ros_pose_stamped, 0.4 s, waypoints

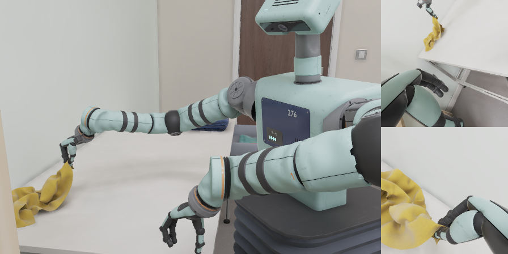R 587 -515 933, 10 -5 -99, 64 -76 11, 0, tips 12 35 105, 18 39 105, 3 38 105. L 412 91 935, 0 0 -100, -56 83 0, 49, tips 12 -9 105, 18 -70 105, 3 -70 105. Base. Camera 667 692 1359, -39 -88 -25, -91 41 0
right_pose: {position: {x: 0.5869, y: -0.5150, z: 0.9326}, orientation: {x: 0.938, y: 0.342, z: 0.040, w: 0.041}}
right_gripper: {position: 0.0000}
right_thumb: {thumb_x: 0.0119, thumb_y: 0.0345, thumb_z: 0.1046}
right_index: {index_x: 0.0181, index_y: 0.0394, index_z: 0.1046}
right_middle: {middle_x: 0.0033, middle_y: 0.0376, middle_z: 0.1050}
left_pose: {position: {x: 0.4124, y: 0.0910, z: 0.9353}, orientation: {x: 0.294, y: -0.956, z: 0.000, w: 0.002}}
left_gripper: {position: 0.0486}
left_thumb: {thumb_x: 0.0125, thumb_y: -0.0085, thumb_z: 0.1046}
left_index: {index_x: 0.0177, index_y: -0.0697, index_z: 0.1052}
left_middle: {middle_x: 0.0034, middle_y: -0.0698, middle_z: 0.1050}
base: {forward: 0.0000, left: 0.0000, turn_left: 0.000}

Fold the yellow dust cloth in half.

right_pose: {position: {x: 0.5805, y: -0.4814, z: 0.9945}, orientation: {x: 0.913, y: 0.394, z: 0.077, w: 0.071}}
right_thumb: {thumb_x: 0.0193, thumb_y: 0.0744, thumb_z: 0.0774}
right_index: {index_x: 0.0134, index_y: 0.0139, index_z: 0.0871}
right_middle: {middle_x: 0.0054, middle_y: 0.0239, middle_z: 0.0954}
left_pose: {position: {x: 0.4121, y: 0.0914, z: 0.9354}, orientation: {x: 0.290, y: -0.957, z: 0.000, w: 0.000}}
left_gripper: {position: 0.0497}
left_thumb: {thumb_x: 0.0128, thumb_y: -0.0082, thumb_z: 0.1049}
left_index: {index_x: 0.0178, index_y: -0.0702, index_z: 0.1055}
left_middle: {middle_x: 0.0034, middle_y: -0.0704, middle_z: 0.1051}
base: {forward: 0.0004, left: 0.0001, turn_left: 0.000}
